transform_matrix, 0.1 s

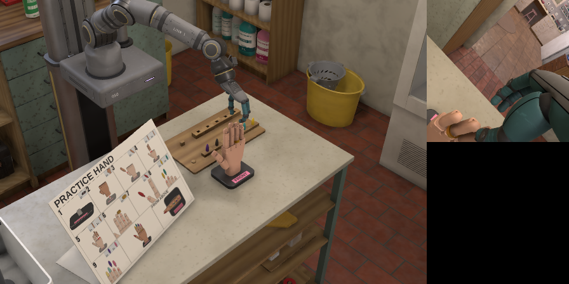R 662 94 242, -1 -6 -100, 100 -1 -1, 35, tips 13 16 105, 18 63 105, 3 63 105. Base. Camera 1618 -879 1251, -57 52 -63, 67 74 0
matrix: 0.011 1.000 -0.009 0.662 0.998 -0.012 -0.061 0.094 -0.061 -0.009 -0.998 0.242; gripper: 0.035; thumb: 0.013 0.016 0.105; index: 0.018 0.063 0.105; middle: 0.003 0.063 0.105
base: 0.000 0.000 0.000

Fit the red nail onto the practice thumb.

matrix: 0.011 1.000 -0.011 0.663 0.998 -0.012 -0.061 0.093 -0.061 -0.010 -0.998 0.245; gripper: 0.034; middle: 0.003 0.064 0.105
